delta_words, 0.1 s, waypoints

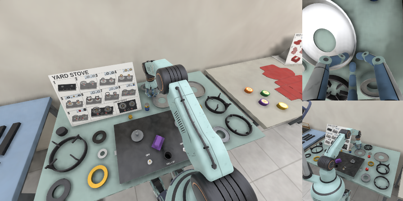R 14 667 633, 12 99 -8, -83 14 54, 22, tips 0 -19 146, 16 10 147, -16 9 147. Base. Head -28 49. Camera 684, 0 76 65, 100 0 0

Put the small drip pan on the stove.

R away 1 tipaway 0 close 11t500505500i496497500m506496500 B499500500
